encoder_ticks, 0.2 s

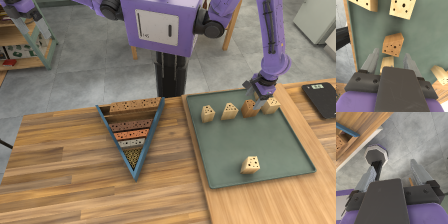R joints 162 77 51 105 2 -159 97, 387 -412 353, 0 0 -100, 0 -100 0, 94. L joints 169 11 -49 129 14 -41 76, 280 491 131, 0 -1 -100, 88 47 0, 66. Torso joints 838. Base. Camera 875 287 787, -53 -17 -83, -30 95 0
3889,2928,2627,3239,2068,236,3154,94,3968,2169,1493,3520,2207,1579,2915,66,838,0,0,2048

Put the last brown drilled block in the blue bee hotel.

3891,2929,2626,3240,2069,236,3155,94,3958,2168,1483,3521,2220,1585,2891,66,838,0,0,2048
